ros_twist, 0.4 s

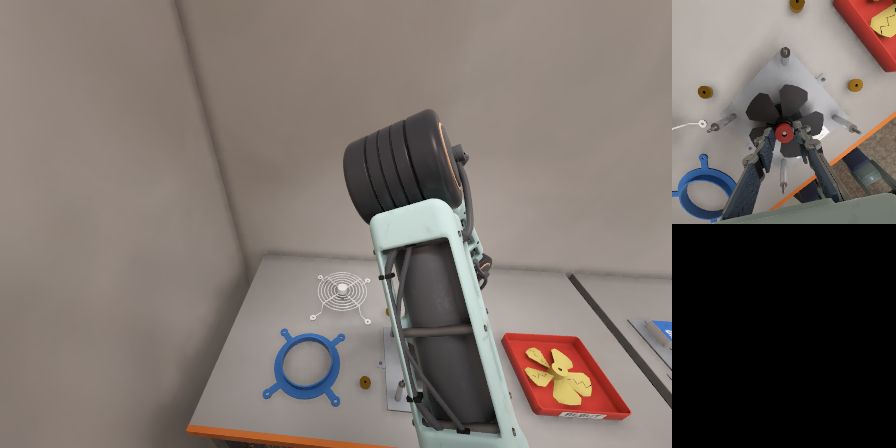R 421 -65 922, 0 0 -100, -47 -88 0, 34. Base. Camera 7 144 1574, 81 9 -59, 11 -99 0

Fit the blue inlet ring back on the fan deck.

twist: {linear: {x: 0.001, y: 0.000, z: 0.022}, angular: {x: 0.00, y: 0.00, z: 0.01}}
gripper: {position: 0.044}
cmd_vel: {linear: {x: 0.000, y: 0.000}, angular: {z: 0.000}}
